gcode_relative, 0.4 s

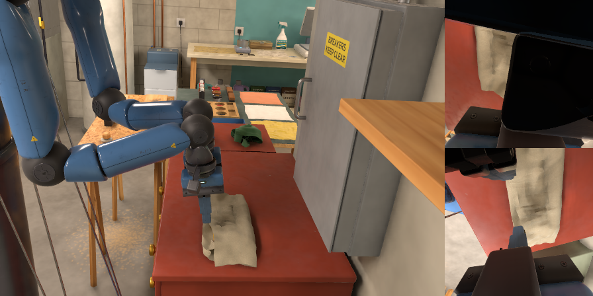R 453 -152 985, 14 0 -99, 99 0 14, 0. L 453 -41 987, 14 0 -99, -99 1 -14, 0. Base. Camera 417 -979 1530, 7 91 -40, 100 -5 6

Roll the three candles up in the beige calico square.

T1 G91 G1 X0.2 Y-0.1 Z-13.8
T2 G91 G1 X1.6 Y0.6 Z-13.6
